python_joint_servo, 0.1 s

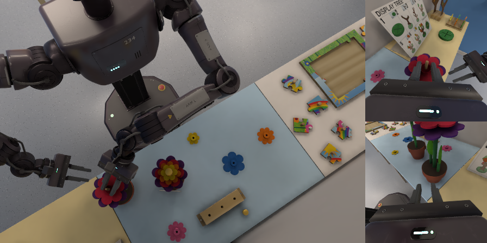R joints 20 118 -77 127 14 28 -120, 343 -330 121, 53 62 -57, 76 -65 0, 24. L joints 71 5 -74 98 -49 -34 -87, 448 -259 232, 36 -71 -60, -89 -46 0, 25. Torso joints 720. Base. Camera 594 -74 1127, -23 15 -96, 53 85 0
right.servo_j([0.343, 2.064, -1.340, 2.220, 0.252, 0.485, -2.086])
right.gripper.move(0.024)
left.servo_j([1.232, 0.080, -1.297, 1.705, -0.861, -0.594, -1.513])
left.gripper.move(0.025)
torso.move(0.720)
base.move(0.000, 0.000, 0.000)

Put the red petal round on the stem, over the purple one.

left.servo_j([1.233, 0.080, -1.296, 1.704, -0.864, -0.595, -1.512])
left.gripper.move(0.038)
